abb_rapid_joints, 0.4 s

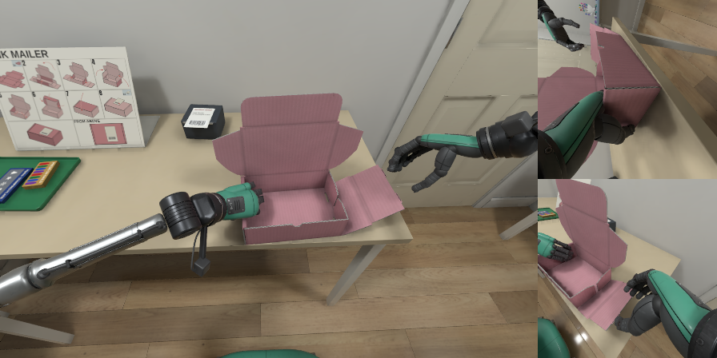R joints 49 84 -50 100 120 -52 -14, 472 -318 918, -19 43 -88, 92 40 0, 50, tips 15 14 124, 22 80 125, 4 79 125, -12 80 122, -27 82 110. L joints 41 47 -64 117 25 -40 -24, 487 49 802, 65 8 -75, -13 99 0, 5, tips 15 -40 124, 21 -59 125, 4 -62 124, -13 -66 121, -28 -61 109. Torso joints 239. Base. Head -2 41. Camera 140 -3 1289, 67 -2 -74, -3 -100 0
T_ROB_R: MoveAbsJ [48.7,83.8,-49.8,99.8,120.2,-51.5,-14.3], vmax, fine, tool0;
T_ROB_R: g_MoveTo 50.1;
T_ROB_R: Set_thumb [14.6,14.3,124.1];
T_ROB_R: Set_index [21.5,79.5,125.3];
T_ROB_R: Set_middle [3.8,79.3,125.2];
T_ROB_R: Set_ring [-12.3,79.5,121.8];
T_ROB_R: Set_little [-27.3,81.9,109.6];
T_ROB_L: MoveAbsJ [41.5,46.8,-64.2,116.6,25.5,-40.2,-24.1], vmax, fine, tool0;
T_ROB_L: g_MoveTo 5.4;
T_ROB_L: Set_thumb [15.0,-40.1,124.0];
T_ROB_L: Set_index [20.6,-58.8,125.5];
T_ROB_L: Set_middle [3.9,-62.3,123.9];
T_ROB_L: Set_ring [-12.6,-65.8,120.8];
T_ROB_L: Set_little [-27.8,-61.2,108.8];
Set_torso [239.1];
Set_base [0.0,0.0,0.0];
Set_head [-1.8,40.6];

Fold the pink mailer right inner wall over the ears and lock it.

T_ROB_R: MoveAbsJ [46.3,84.3,-50.4,96.9,125.1,-49.7,-16.8], vmax, fine, tool0;
T_ROB_R: Set_thumb [14.7,14.1,124.1];
T_ROB_R: Set_index [21.5,79.7,125.3];
T_ROB_R: Set_middle [3.8,79.3,125.1];
T_ROB_R: Set_little [-27.3,81.1,109.5];
T_ROB_L: MoveAbsJ [40.9,46.7,-64.2,116.3,24.1,-39.8,-23.9], vmax, fine, tool0;
T_ROB_L: g_MoveTo 0.0;
T_ROB_L: Set_thumb [18.1,-58.3,116.9];
T_ROB_L: Set_index [19.9,-46.0,120.7];
T_ROB_L: Set_middle [3.8,-62.5,123.9];
T_ROB_L: Set_ring [-12.6,-66.1,120.8];
T_ROB_L: Set_little [-26.9,-60.4,109.0];
Set_head [-2.0,40.6];
